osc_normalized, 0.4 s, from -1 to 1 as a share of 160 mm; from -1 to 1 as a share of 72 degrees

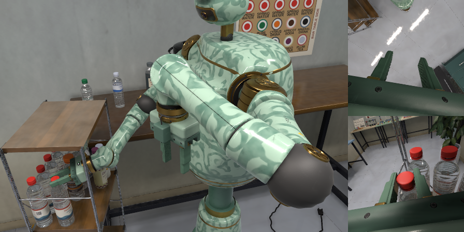R 620 -111 1134, 97 8 -25, 9 -100 1, 29. L 251 289 1429, -1 1 -100, -47 88 1, 50. Base. Camera 379 815 1839, -21 -86 -47, -97 25 -3

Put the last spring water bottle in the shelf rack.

[-0.002, -0.001, -0.008, 0.004, 0.003, 0.000, 0.19, 0.000, 0.000, 0.000, 0.000, 0.000, 0.000, 0.09, 0.000, 0.000, 0.000]
